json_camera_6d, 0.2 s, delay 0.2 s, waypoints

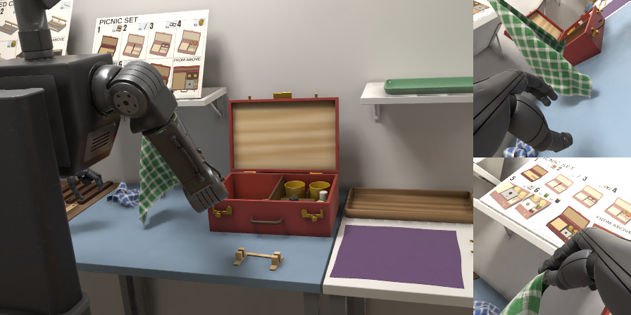R -261 -137 1578, -22 58 79, -1 -81 59, 0, tips 13 33 105, 20 38 104, 6 40 107, -8 36 47, -18 35 43. L -449 106 1608, 41 83 38, -85 50 -15, 48, tips 13 -9 104, 20 -69 105, 6 -70 105, -8 -34 56, -18 -33 50. Base. Camera 1468, -8 -95 -29
{"right": {"position": [-0.261, -0.137, 1.578], "rotation": [-0.976, -0.119, -0.180, -0.011, -0.806, 0.592], "gripper": 0.000, "thumb": [0.013, 0.033, 0.105], "index": [0.020, 0.038, 0.104], "middle": [0.006, 0.040, 0.107], "ring": [-0.008, 0.036, 0.047], "little": [-0.018, 0.035, 0.043]}, "left": {"position": [-0.449, 0.106, 1.608], "rotation": [0.315, 0.258, -0.913, -0.854, 0.498, -0.154], "gripper": 0.048, "thumb": [0.013, -0.009, 0.104], "index": [0.020, -0.069, 0.105], "middle": [0.006, -0.070, 0.105], "ring": [-0.008, -0.034, 0.056], "little": [-0.018, -0.033, 0.050]}, "base": [0.000, 0.000, 0.000]}

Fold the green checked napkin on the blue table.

{"right": {"position": [-0.263, -0.156, 1.578], "rotation": [-0.976, -0.111, -0.185, -0.014, -0.822, 0.569], "gripper": 0.000, "thumb": [0.016, 0.058, 0.094], "index": [0.016, 0.029, 0.100], "middle": [0.003, 0.027, 0.099], "ring": [-0.008, 0.036, 0.047], "little": [-0.018, 0.034, 0.043]}, "left": {"position": [-0.447, 0.100, 1.615], "rotation": [0.346, 0.247, -0.905, -0.834, 0.522, -0.177], "gripper": 0.048, "thumb": [0.013, -0.009, 0.104], "index": [0.020, -0.070, 0.105], "middle": [0.005, -0.070, 0.105], "ring": [-0.008, -0.034, 0.056], "little": [-0.017, -0.033, 0.049]}, "base": [0.000, 0.000, 0.000]}
